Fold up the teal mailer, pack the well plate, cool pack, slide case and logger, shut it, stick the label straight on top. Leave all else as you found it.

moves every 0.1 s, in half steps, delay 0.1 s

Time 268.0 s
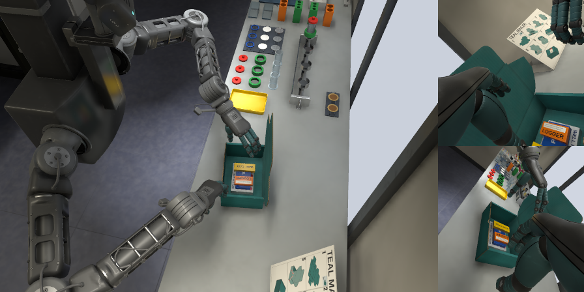C554 R493739377520598509551482584054t515513624i521581626m504582625r487582622e409696289 L516740430524595479444532577096t515512623i521394624m504394625r487394622e465698547

R535466550515538481500 L513484540496536487500e469450538
R531472541513532484500 L510486532497532489500
R529474540512530486500 L510488532496530491500
R525478538512528486500 L514488534497528492500
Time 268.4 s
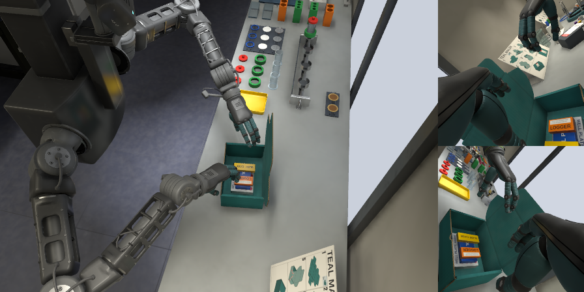C554 R500733386533594512566468568054t515513624i521581626m504582625r487582622e413700291 L518737437526592470466538586096t515512623i521394624m504394625r487394622e461690553

R524478537509528487500 L514488534498526490500
R525478535508526488500 L513488531498524490500e479512514
R524478532508526488500 L510490532498524490500e482524509
R524478532509526487500 L510490532497526492500e486524506
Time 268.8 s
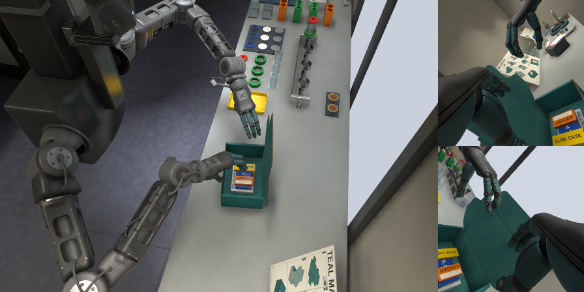C554 R506729394543590511574458552054t515513624i521581626m504582625r487582622e421709297 L522735444526589464485541590096t515512623i521394624m504394625r487394622e457688556

R530476542510530485500 L516484542497532489500e487528504
R542466562515542479500 L527476566495544484500
R552456578520554474500 L535468585495554479500
R556448587522562471500e595562661 L542460598493556478500
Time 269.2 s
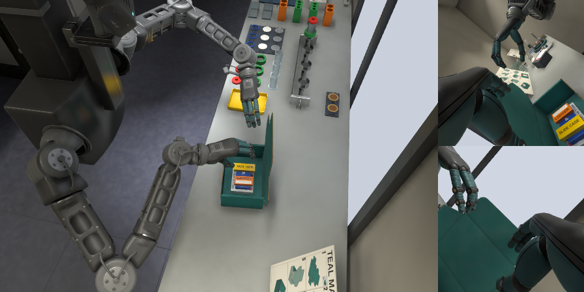C554 R514722404556582506579444526054t515513624i521581626m504582625r487582622e432722310 L526730455524586454514544589096t515512623i521394624m504394625r487394622e454693557

R550452578520556474500e580534654 L539462590493548483500
R528470546511532483500 L522478549496528491500
L505496512
R497502496498502499500
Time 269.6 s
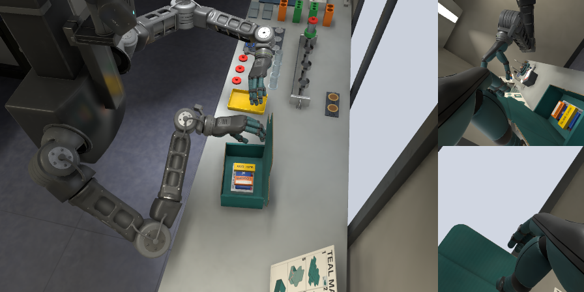C554 R523714416568573495573432494054t515513624i521581626m504582625r487582622e448731339 L532724469518581444542545579096t515512623i521394624m504394625r487394622e458695554

L499502497
hold
hold
R500500500
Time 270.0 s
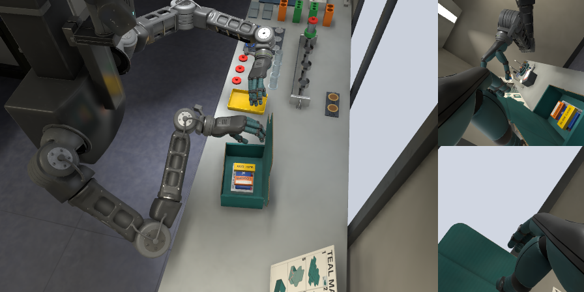C554 R523714416568573495573432494054t515513624i521581626m504582625r487582622e448731339 L532724469518581445542545579096t515512623i521394624m504394625r487394622e458695554

hold
L500502500
hold
L500502500
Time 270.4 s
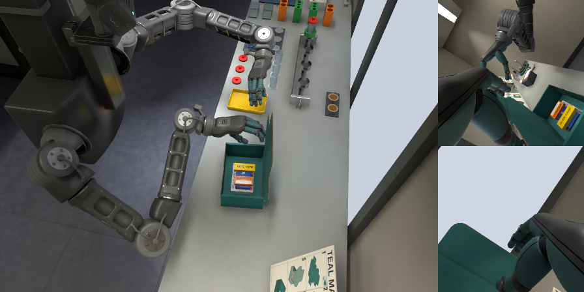C554 R523714416568573495573432494054t515513624i521581626m504582625r487582622e448731339 L532724469518581445542545579096t515512623i521394624m504394625r487394622e458695554

hold
hold
R526500498
R560502497
R574512496499500497500
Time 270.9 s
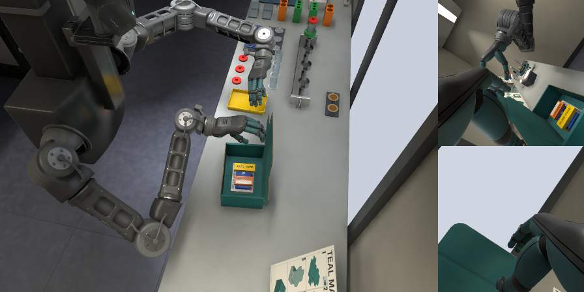C554 R525714416568573495573432494054t515513624i521581626m504582625r487582622e449730339 L531724469518581445542545579096t515512623i521394624m504394625r487394622e458695554

R566524498499500493500e506492501
R542540497499500484500
R515554497499500475500
R496548498498500456500
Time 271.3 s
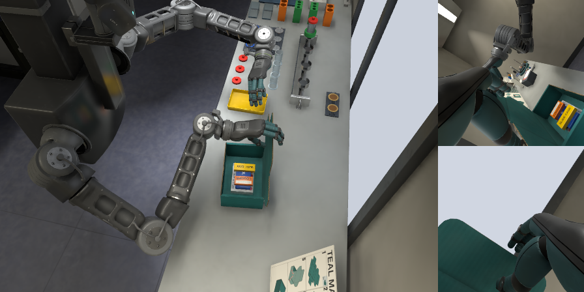C554 R539720415574567494567426495054t515513624i521581626m504582625r487582622e448731339 L532724469518581445542544579096t515512623i521394624m504394625r487394622e458695554

R490526502496500437500e469526486
R483514502496500426500e485510490
R474512502496498421500e495506502 L502498501501500498500
R464518504495498432500e495510509 L500500500
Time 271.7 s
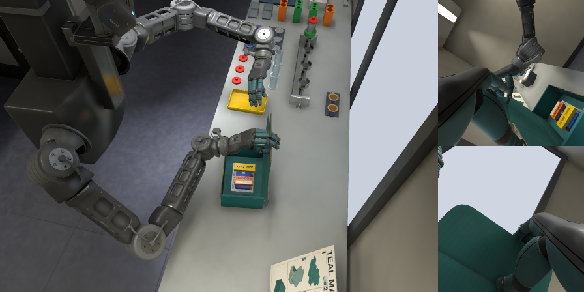C554 R537724415594535492534406497055t515512624i521582626m504582625r487582622e444735337 L532724469518581445542545579096t515512623i521394624m504394625r487394622e458695554

R460528504495498453500
R457536505i500496499 L500500500
R453548503501500503500i500493500r501498499
R453558503501502523500t500499500i501489500r501496499
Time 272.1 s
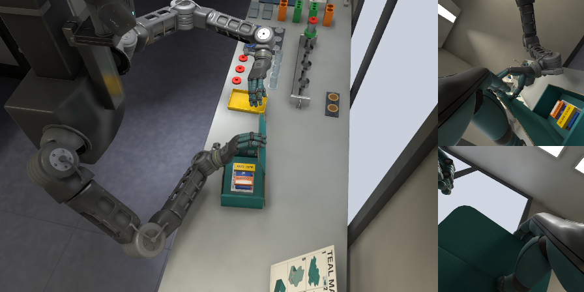C554 R529727416600499493499400500058t515513624i521590625m504582625r487585622e442737338 L532724469519581445542544579096t515512623i521394624m504394625r487394622e458695554

R459562501502502539500i501485500m500498500r501493499
R472552501502502544500i501487500
R487550500503502542500i500491500m500498500r500496500e482508491
R504554497501502537500e490504497
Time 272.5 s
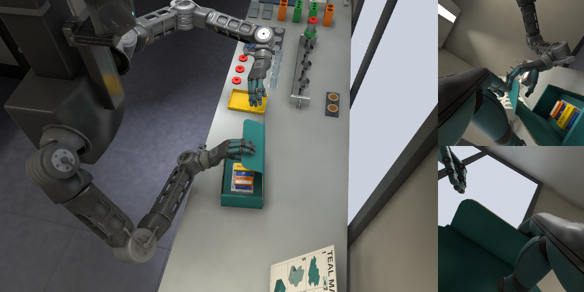C554 R521738417597522493522402498055t515512624i522582625m504582625r488582621e435742336 L532724469519581445542544579096t515512623i521394624m504394625r487394622e458695554

R517556498501500532500e495504502
R518546496501500523500r500499500
R511528497i499492500m500494500r500502501
R489500499
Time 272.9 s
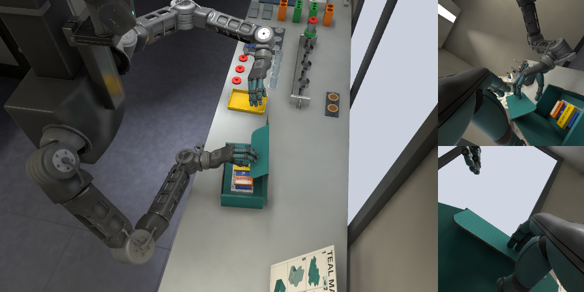C554 R522749416591542494542409497053t515512624i522579625m504582625r488579621e433742336 L532724469519581445542544579096t515512623i521394624m504394625r487394622e458695554

R462474500i499496500r500502500
R446448504499502511500i499498500m499500500
R446426508500502522500i499500500m500502500e501498494
R451414513501500530500i500501500e512496506
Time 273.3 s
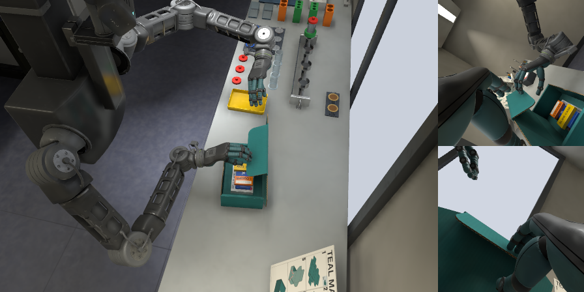C554 R515744417589545494545411497050t515512624i521576625m504579626r488582621e431743335 L532724469519581445542544579096t515512623i521394624m504394625r487394622e458695554

R453410516502500530500i500503500e519498521
R464434513501500523500i501504500e517498524
R481470506i501504500
hold
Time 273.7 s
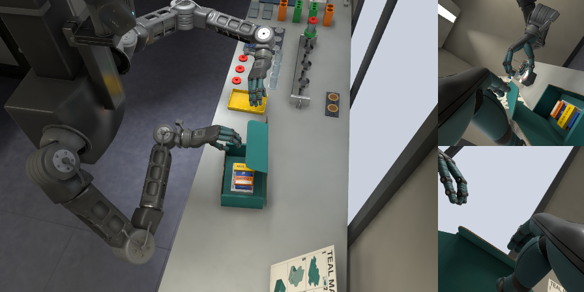C554 R505728420579562494562421496053t515512624i520578626m504581626r488582621e434742337 L532724469519581445542544579096t515512623i521394624m504394625r487394622e458695554

R501500498
hold
hold
hold
R502500501
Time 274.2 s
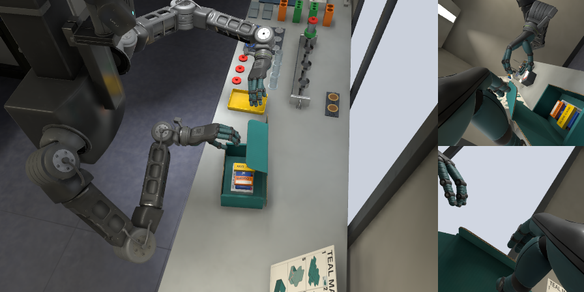C554 R505727420578562494562422496054t515512624i521581626m504581626r488582621e434742338 L532724469519581445542544579096t515512623i521394624m504394625r487394622e458695554

hold
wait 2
R514500485493482501500t500493500i500507500m500507500r500507500 L504500493
R528500472487464500500t500481500i500519500m500519500r500516500 L508500484
R534498459483456498500t500478499i500524499m500524500r500524500 L512500477
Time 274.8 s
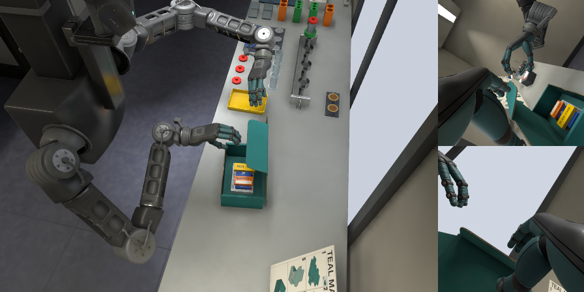C554 R506727420578562497562422500056t515511624i521582626m504582626r488583621e434741335 L532724469519582445542544579096t515512623i521394624m504394625r487394622e458695554

R534498461484454501500t500482498 L512500477
R533498467484454501500e484418404 L511500483
R533498467484454501500t500497499e486416418 L511500483
R534498466484456501500e486418432 L510500480
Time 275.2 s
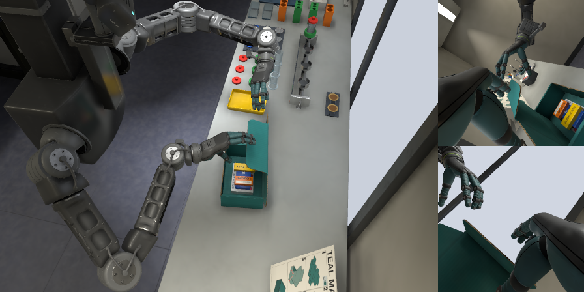C554 R514726412576563517556424534096t515488623i521606624m504606626r488607621e430722309 L534724464519581445542544579096t515512623i521394624m504394625r487394622e462696551

R534498466484456501500e488422444 L510500480
R532498469485454499500e496418455 L510500480
R532498469484454501500e508414468 L512500481
R533496470482454500500e518406478 L512500481
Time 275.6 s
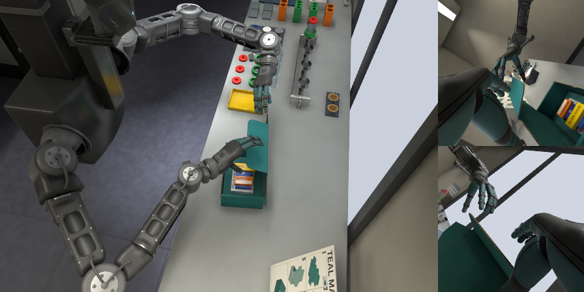C554 R520726406568566533540430559096t515488623i521606624m504606626r488607621e429704299 L537724460518581445542544579096t515512623i521394624m504394625r487394622e465697548

R533494472483454498500 L512500481
R533494472484456501500 L511500483
R533494472484456501500 L509500482
R532492474484456501500 L510500480501500498500
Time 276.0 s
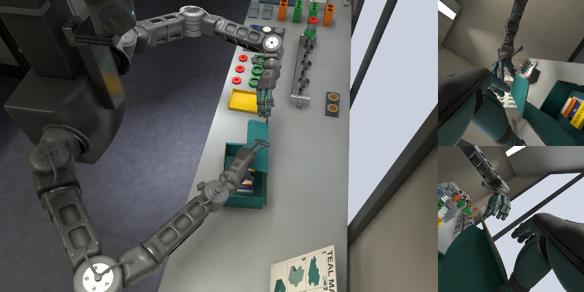C554 R526725400555570544517438576096t515488623i521606624m504606626r488607621e436683299 L539724456518581445542544579096t515512623i521394624m504394625r487394622e467698545

R531494475482456500500e543450531 L510498480
R531494475482454500500 L509498482
R530496477481454502500 L510500485
R529496479481456502500 L505502489
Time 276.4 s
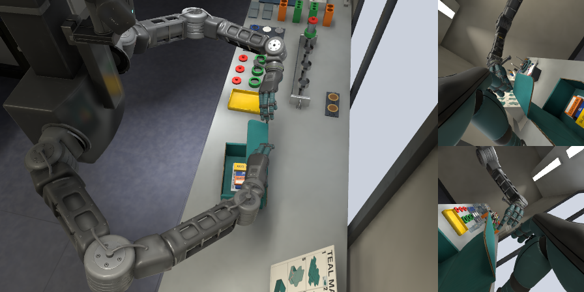C554 R533724394539576551490448585096t515488623i521606624m504606626r488607621e447675308 L541724452519582445543543579096t515512623i521394624m504394625r487394622e470697542

R526492480484460501500
R516496486490474502500 L500500500
R506498497496490500500
hold
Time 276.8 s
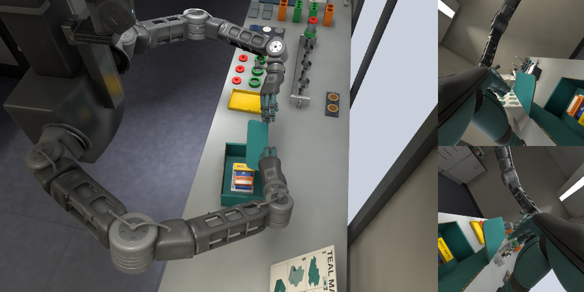C554 R537723391527581552470456585096t515488623i521606624m504606626r488607621e454674315 L542724451519582445543543579096t515512623i521394624m504394625r487394622e470697541

hold
hold
R500500500
L502500501
R498500499 L502498501
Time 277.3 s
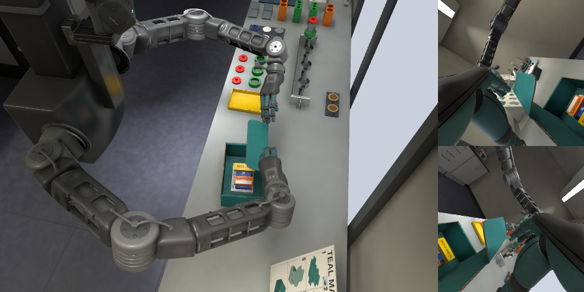C554 R536724391527581551470457585096t515488623i521606624m504606626r488607621e454674316 L542724451519581445543543579096t515512623i521394624m504394625r487394622e470697541

hold
hold
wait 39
R488526501501500494500 L492524503497500492500
R477548501502502488500 L484548505496498487500
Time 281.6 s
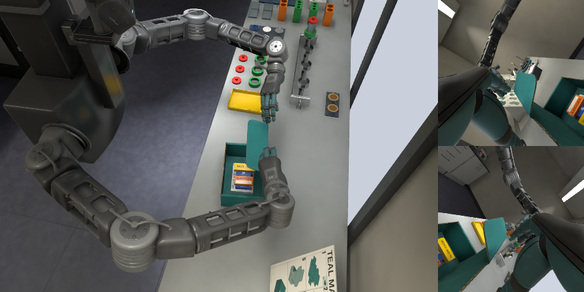C554 R536724391527581551470457585096t515488623i521606624m504606626r488607621e454674315 L542724451519581445543543579096t515512623i521394624m504394625r487394622e471697541

R470558501503504486500 L479556505496498487500
R478550500502504488500 L485550503497498489500
R491540500502502492500 L494538503497496494500
R497532501505504496500 L498532504496496495500
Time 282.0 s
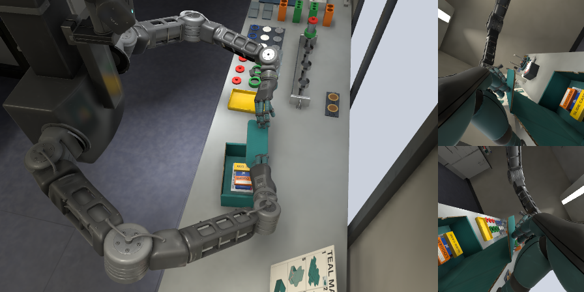C554 R532735391536577552467458585096t515488623i521606624m504606626r488607621e449680310 L539735452528577443545542579096t515512623i521393624m504394625r487394622e465703545

R498530499 L499530502495496497500
R496528498503504499500 L498528499496496498500
R497518501503502499500i500498501 L498520499498496499500i500503501e496502503
Rt502500501
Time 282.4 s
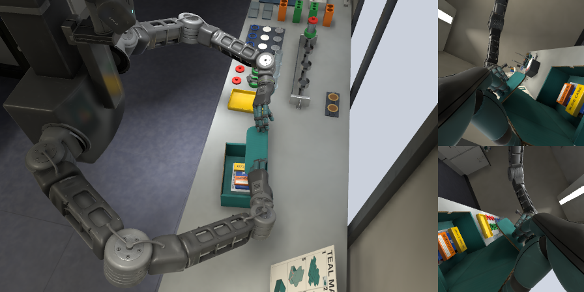C554 R532740391539576553469457585096t514488623i521607624m504607626r488607621e449684309 L539740452531575441544544578096t515512623i521392623m504393625r487394622e463705546

Li500503501
Rm500499500 Li500504502m500502501
Lt501500500
R497502501500504500500t501507502r500494500 L498506499501496503500t501495502r500506500
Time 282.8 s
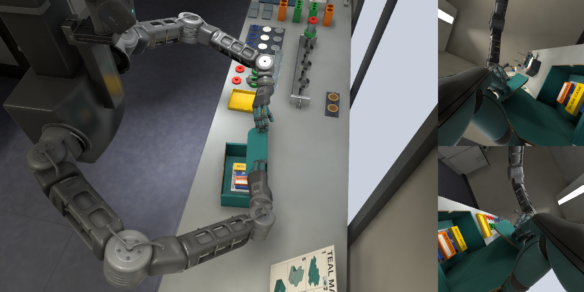C554 R532741391539575553469456584096t514487623i521606624m504607625r488607621e448684309 L539741452531574441544544578096t514512623i521393624m504392625r487394622e463705546

R490502502503518504500t501512502r500488500 L490504497499482506500t501487501i500501500r500512500
R482502504507534508500t501516501r500488500 L481504497497466510500t500484501m500501500r500512500
R475502505508540511500t501514500r500488500 L474504498495458511500t501488501r500512500
R475500505508542511500t501512500r500487500 L475502496495458511500t501492501r500511500
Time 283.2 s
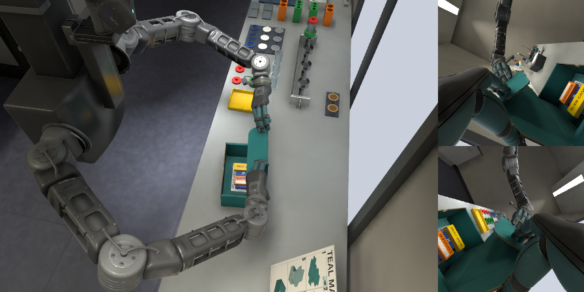C554 R530741391545575549484453587091t514500624i521605624m504606625r487597621e442684304 L537741452537575445529548583093t514502624i521396625m504393625r487404621e456704552

R482498504507538513500i500494502m500495500r500502500 L481500493495462513500r501506500
R485498503508534515500t501507500i500491502m500493500r500501501 L486500493496466516500t501499498r501505500
R488496505507530517500t502509500i500489502m500491500r500499501 L486498493497468519500t502500499i499500500m500502500r501494500
R487496507507530517500t502511500i499489501m500491500r500498500 L486498493497470519500t502488500i499509502m500507501r500492500
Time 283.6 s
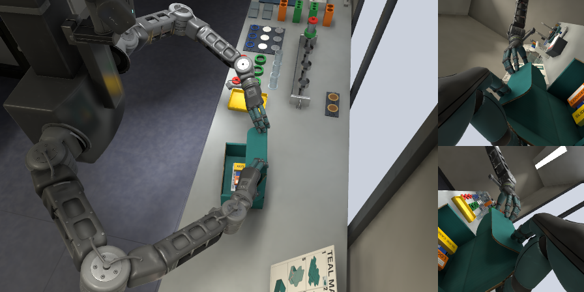C554 R526740392549577541509448585080t513508624i521602626m504603625r487596621e437684300 L534740452543576451505552586086t513496625i522397625m504393625r487410621e452701556

R490496511512528515500t502512500i499490501m500491501r500499500 L488496492490472520500t503474499i499517503m500512501r500494500
R490498511518526514500t503512499i500490500m500491500r500499500 L491498491482474518500t502478499i499514502r500499500
R492500512522524514500t503512499i500491500m500491500r500498500 L490500493480474517500t503481498i500512500m500510500r500504500
R491498513522524514500t503511498i500492499m500492500 L488502492480476517500t503483496i500513498m500512499
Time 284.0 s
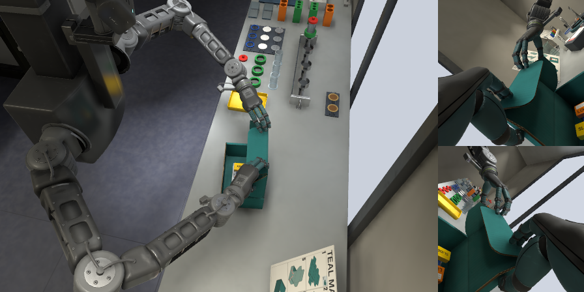C554 R524739394548579539531443576062t513517624i521590627m504596625r487594622e434687298 L531739450542578454481557580060t514480625i521409628m504402626r487403622e451697558

R493500514523522507500t503512498i500493499m500491500r500498500 L491502491478478511500t503484495i500515497m500513499r500504500
R492502512523518503500t502511498i500494499m500491500r500498500 L492504489477482506500t503485496i500513497m500512499r500504500
R490504511525518499500t502506500i500497500m500493500 L489506490476482503500t502492498m500510499
R492504512528518499500t501500501i500499500 L489506490474482502500t501499501i500505499m499509500
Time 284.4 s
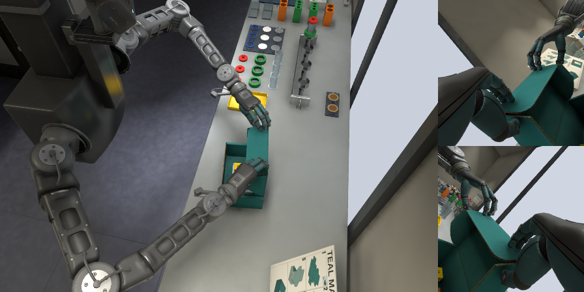C554 R523739396550574544546434560044t514526623i521581625m504590625r487592622e428701298 L530739448543574448465567566034t515466621i521422626m505412625r487408621e448700559

R489506508522512496500t501500501i500499500m500495500 L487506491478490500500t500506502i500501500m499506500r500501500
R485510503512502490500 L483508494488500494500t501505502m499505500r500501500
R481512502505494487500t502498500i500501500 L480512499495506488500t501506501i500497500m500503500
R477514501501492485500 L477514501497508485500t501505501
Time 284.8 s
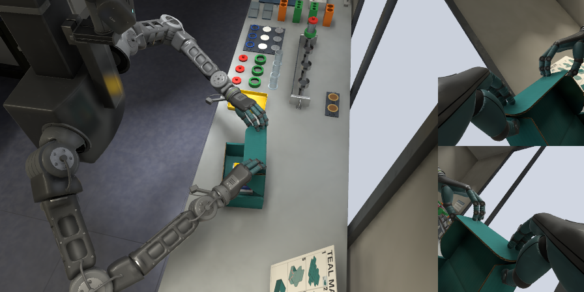C554 R521739398557564551546423545041t513527624i521580625m505586625r488591622e416721302 L527739446548564441463577552033t514469623i521425625m503418625r487410621e434723554

R472516501502490483500t502497500i500502500 L473518504495508484500i500497500
R469520504503490481500 L470522505496508482500t501503501
R467524503501490480500t502498501m500497500 L470524505497508480500t501503501m500501500
R469524504499492479500i500501500 L471526503497508480500
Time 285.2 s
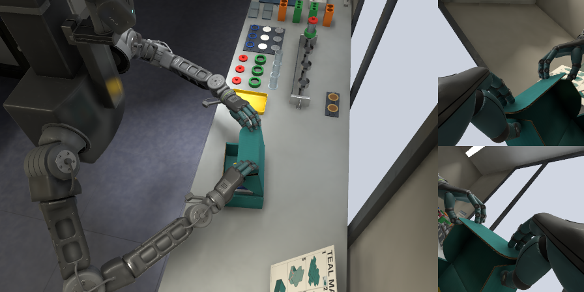C554 R516741398561557555534418547045t514524624i521581625m504586625r488591622e409728305 L522741447552557436474582552038t514473623i521422625m504417625r487411621e421738544

R469526504499492479500 L470526502498506481500i500499500
R465526502489492490500 L464528504510506489500
R457528500474492502500t501500500 L458530508527508500500t501501500
R457528500465492511500 L457532509535508507500e519426593
